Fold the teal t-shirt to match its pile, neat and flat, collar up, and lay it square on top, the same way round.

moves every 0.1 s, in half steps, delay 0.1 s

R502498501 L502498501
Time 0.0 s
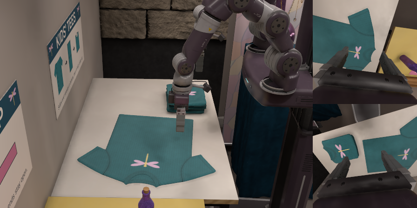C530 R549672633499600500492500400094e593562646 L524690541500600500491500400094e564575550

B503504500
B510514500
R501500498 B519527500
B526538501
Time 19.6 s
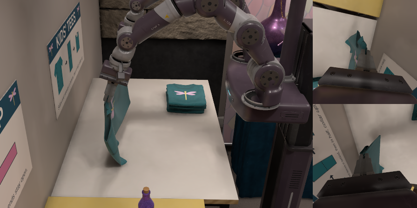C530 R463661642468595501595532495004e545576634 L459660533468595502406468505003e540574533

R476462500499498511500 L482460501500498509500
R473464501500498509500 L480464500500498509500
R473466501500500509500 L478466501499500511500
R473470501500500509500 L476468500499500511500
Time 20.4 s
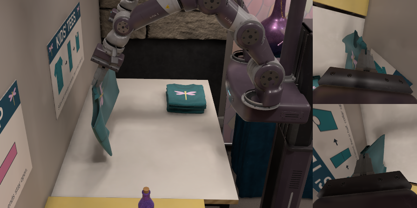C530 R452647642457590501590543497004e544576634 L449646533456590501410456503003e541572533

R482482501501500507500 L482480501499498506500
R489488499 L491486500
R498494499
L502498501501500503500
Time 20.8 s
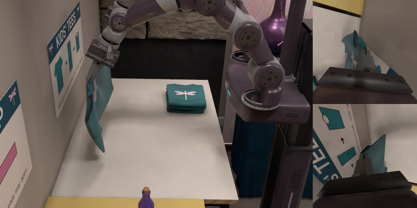C530 R447643642453588501588547497004e543577634 L445643533453589501412453502003e539573533

hold
hold
hold
hold
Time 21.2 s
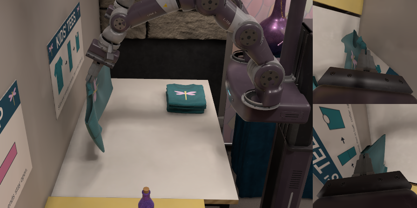C530 R447643642453588501588547497004e543577634 L445643534453588501412453502003e540573533

hold
hold
hold
hold
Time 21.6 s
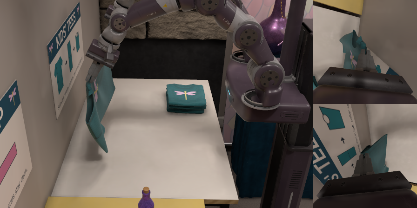C530 R447643642453588501588547497004e543577634 L445643534453588501412453502003e540573533

hold
L503498499
hold
hold
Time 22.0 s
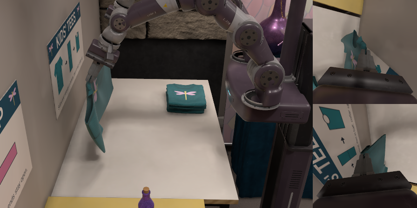C530 R447643642453588501588547497004e543577634 L445643534453588501412453502003e540573533

hold
hold
hold
hold
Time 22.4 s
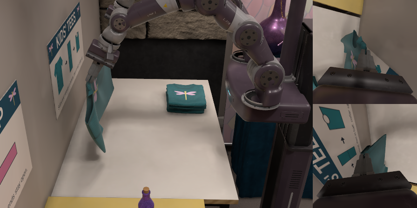C530 R447643642453588501588547497004e543577634 L445643533453588501412453502003e540573533

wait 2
R502500501 L503500499
R504510502 L504510500500500500500
R504522500 L504522500
R507528499501500498500 L504528500
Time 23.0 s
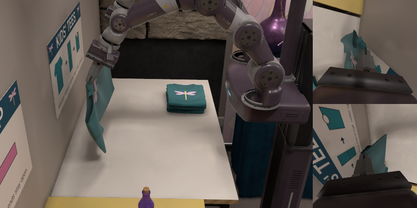C530 R447644642453588501588547497004e542577634 L445644533453588501412453502003e539573533

R507530499 L504530500499500497500
R509532500 L509532500
R512534499499500497500 L512532499
R518530499498500495500 L519530498501500498500
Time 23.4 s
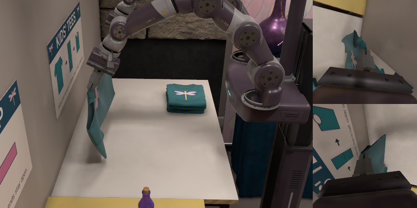C530 R448651642454589502589546497004e541579634 L446651533454589501411454502003e538575533

R524526500499500493500 L525526498501500494500
R538524500500500491500 L538526500501500489500
R549524498501500489500 L547524497499500488500
R556522497501498489500 L556524497499500488500
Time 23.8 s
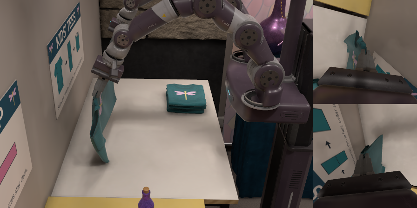C530 R453658642459591501591541497004e542579634 L450658533458591501409458502003e538575533

R559526496500500487500 L559524496499500488500
R556530497500500487500 L556530497500500487500
R554536496500500487500 L554536496500500487500
R554540496501500489500 L553540495501500487500
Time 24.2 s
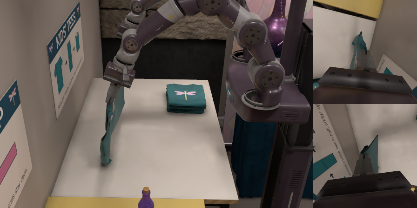C530 R464664642466594501594534497004e545576634 L462664533466594500406466503003e541573533

R554542496501500487500 L553542495501500487500
R553542495500500487500 L553542495500500487500
R552542497499500488500 L552542497499500488500
R549540498501500489500 L549540498499500488500
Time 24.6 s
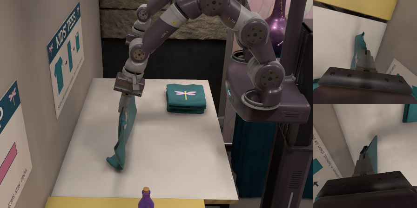C530 R475673641475597501597525497004e546576634 L473673532475597501403475503003e542573532

R547538497501500489500 L547538497500500491500
R543536498500500491500 L544538496500500491500
R541534497499500493500 L539534496499500493500
R537530497499500493500 L537532497499500493500
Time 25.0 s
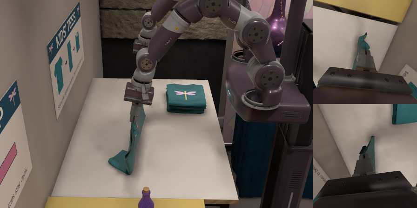C530 R485682640482598501598518497004e546577634 L482682531482598500402482503003e541574532

R534528498501500494500 L534528498501498494500
R531526499501500494500 L531526499501498494500
R527522499500498496500 L525522498500500496500
R518512499 L516512499
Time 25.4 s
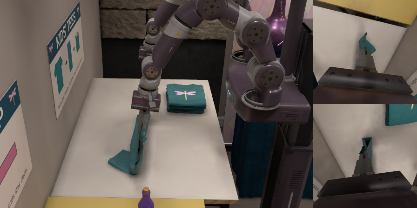C530 R492688640486599500599514497004e546579634 L489688531486599500401486502003e540576532

hold
R502498501
L502498501
hold
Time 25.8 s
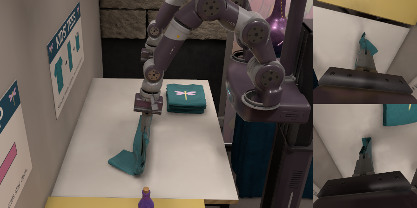C530 R494690640488599500599512498004e545579634 L491690531487599500401487502003e540576532

hold
L503498499501500498500
hold
hold
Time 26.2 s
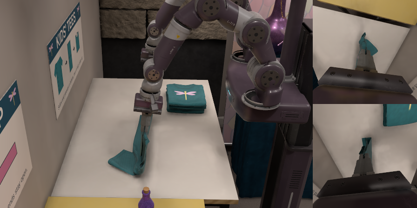C530 R493690640488599500599512498004e545579634 L491690531488599500401488502003e540577532

hold
hold
hold
hold
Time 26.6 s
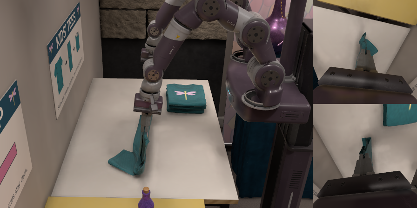C530 R493690640487599500599513498004e545579634 L491690531488599500401488502003e540577532

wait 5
R512508499501500498500 L513508500
R523518497500500496500 L522518499499500497500
R530524496 L529524498
R534526498500500496500 L532526497500500496500
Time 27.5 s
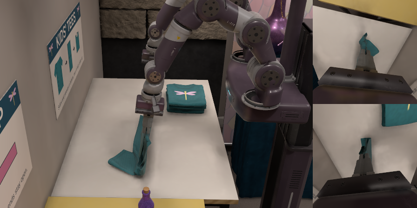C530 R496693639489599500599511498004e545580634 L494693531489599500401489502003e539578532

R537530497500500496500e497506501 L537530497500500496500e486508498
R538532498500500496500 L537532495500500496500
R541536497500500496500 L541536497500500496500
R543538498501500494500 L544540496499500493500
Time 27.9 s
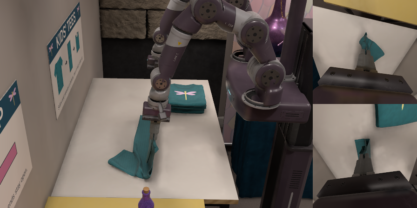C530 R504700639492600500600508498004e544583634 L501700530492600500400492503003e537580531

R546540497501500494500 L544540496499500493500
R546542497500500496500 L546540497501500494500
R548544496500500496500e480522504 L548544496500500496500e495514498
R548544496500500496500 L548546496499500497500
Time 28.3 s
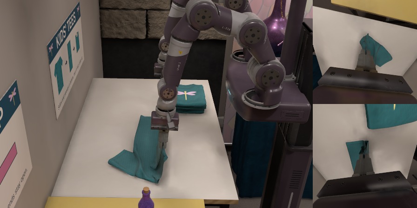C530 R512708638496600500600504497004e542586635 L509708529496600500400496503003e534584530

R548546496 L546548495499500497500
R548548496499500497500 L548550496
R548548496 L548548496501500498500
R546548497501500498500 L548546496499500497500
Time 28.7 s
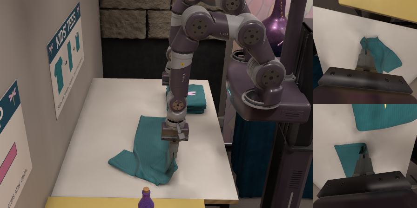C530 R522719637498600500600502497004e538593635 L519719528498600500400498503003e531592529

R546546497501500498500 L546546497499500497500
R546544497499500497500 L541544497
R543540498 L541540497
R538538498 L539538496
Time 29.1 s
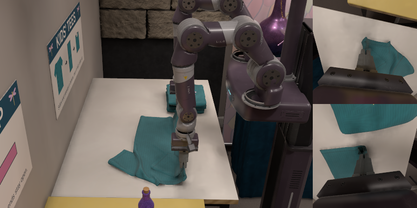C530 R531729637500600500600500497004e536601636 L528729528500600500400500503003e528601528

R535536496 L537536497
R533532495 L534534498
R532526497 L530528496
R529522498 L528522495
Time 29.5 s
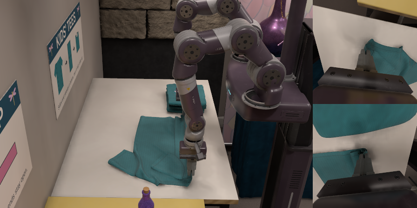C530 R539738636500600500600500497004e534611637 L537738527500600500400500503003e526612526

R528518497 L528516497
R525514498 L527514499
R525510498 L525512498
R521508498 L521508498
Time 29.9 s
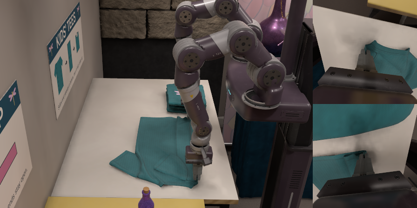C530 R544741635500600500600500497004e534615637 L542741527499600500400499503003e526616525

R518506499 L518506499
R516506499 L516504499
hold
R504500500 L504500500
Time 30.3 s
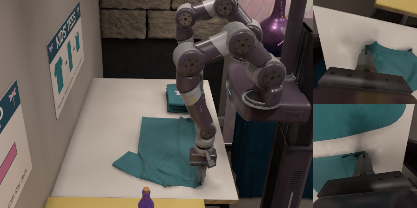C530 R548743635500600500600500497004e534617638 L545743526499600500400499503003e527618524

hold
hold
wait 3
R504498500500500500510 L504498500500500500510
R509498500500500500518 L507496499500500500519
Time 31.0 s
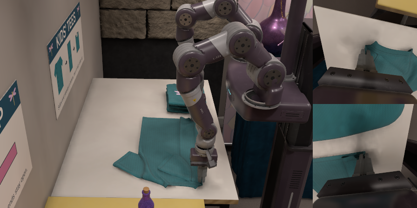C530 R548743635500600500600500497006e534617638 L546743526499600500400499503003e527619524

R509496500 L510496498
R511494501500500500508 L512494499500500500508
R509490500 L511492501
R507486499500500500504 L506488501500500500504
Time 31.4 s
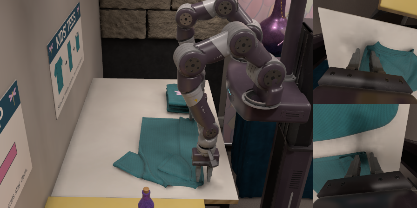C530 R550742635500600500600500497030e534617638 L547742526499600500400499503030e527618523

R504478500 L504478500
R504472500 L503470499
R500470500 L502470501
R500472500 L500472500
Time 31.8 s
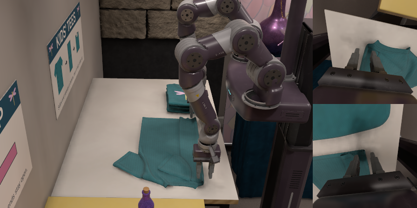C530 R550738635500600500600500497034e535613638 L548738526499600500400499503034e528614523

R496472500 L497470501
R493468501500500500503 L493468501
R490464502 L490466502
R488464501 L487464500500500500503
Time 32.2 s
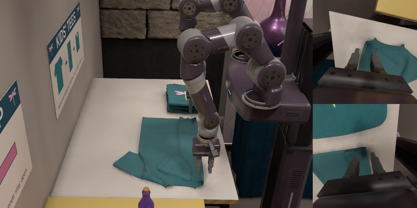C530 R549731635500600500600500497037e537606637 L546731526499600500400499503034e530607524

R484464501 L484462501
R479464502 L479462503
R475464502 L472464505501502498500
R471464502 L464464508
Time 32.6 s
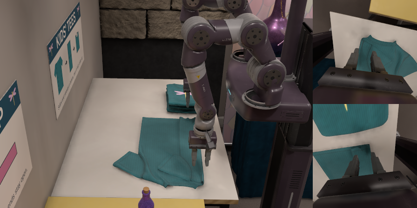C530 R545724635500600500600500497037e540597636 L542723527500600500400500503037e532598525

R464466501500502500500 L452464513500502500500
R460466501 L446466517500504500500
R453468501 L437468522
R449470501 L430470523502502501500e510478522
